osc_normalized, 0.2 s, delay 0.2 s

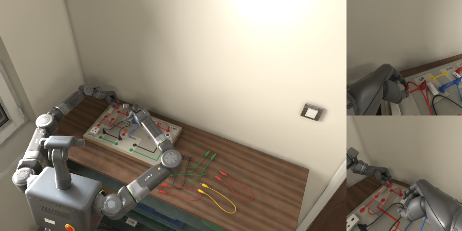R 636 -52 991, 1 62 -79, 100 4 5, 12, tips 15 28 124, 15 66 126, 7 43 74, -10 41 66, -21 39 60. L 743 74 928, -16 -59 -79, -97 22 4, 2, tips 12 -34 125, 16 -56 126, 7 -46 62, -10 -43 56, -22 -42 51. Base. Camera -502 -650 2364, 65 19 -74, 29 -96 2

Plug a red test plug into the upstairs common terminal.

[0.000, 0.000, 0.000, 0.000, 0.000, 0.000, 0.76, 0.000, 0.000, 0.000, 0.000, 0.000, 0.000, 0.000, 0.000, 0.000, 0.000, 0.000, 0.000, 0.000, 0.000, 0.000, -0.001, -0.003, -0.032, 0.000, 0.000, 0.000, 1.00, 0.000, 0.000, 0.000, 0.000, 0.000, 0.000, 0.000, 0.000, 0.000, 0.000, 0.000, 0.000, 0.000, 0.000, 0.000, 0.000, 0.000, 0.000]
